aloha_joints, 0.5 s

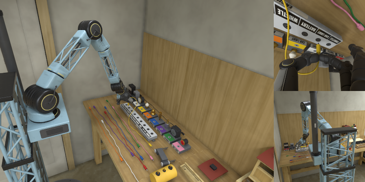R joints -31 46 -12 118 -32 -24 -62, 716 286 106, 50 31 -81, -53 85 0, 0, tips 0 -11 159, 30 95 176, 0 6 161, -30 95 176. Torso joints 664. Base. Camera 112 -981 973, 42 77 -47, 89 -46 5
[-0.540, 0.812, -0.206, 2.064, -0.565, -0.414, -1.088, 0.00, 0.000, -0.011, 0.159, 0.030, 0.095, 0.176, 0.000, 0.006, 0.161, -0.030, 0.095, 0.176, 0.664, 0.000, 0.000, 0.000]

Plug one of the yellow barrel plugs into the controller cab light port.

[-0.544, 0.858, -0.210, 2.030, -0.551, -0.428, -1.091, 0.00, 0.000, 0.014, 0.139, 0.030, 0.095, 0.176, 0.000, -0.031, 0.127, -0.030, 0.095, 0.176, 0.664, 0.000, 0.000, 0.000]
